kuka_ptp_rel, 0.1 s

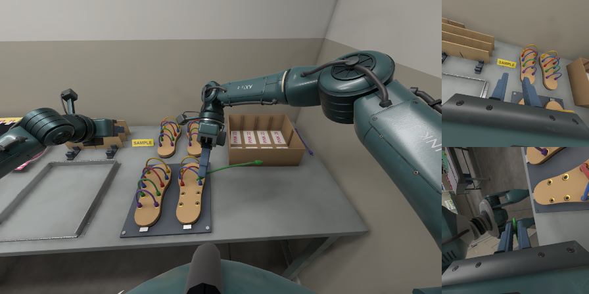R joints 102 2 -123 60 -21 92 -42, 412 22 194, -69 21 -69, 70 -2 -71, 11. L joints 49 60 -46 109 43 -59 -137, 591 306 216, 80 -7 -60, -5 -100 5, 31. Torso joints 444. Base. Camera 113 -6 540, 75 -5 -66, -7 -100 0

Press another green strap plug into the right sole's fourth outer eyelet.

R: PTP_REL {A1 -0.81, A2 1.80, A3 -0.41, A4 0.76, A5 2.97, A6 -2.16, A7 6.69}
R: GRIP(0.0)
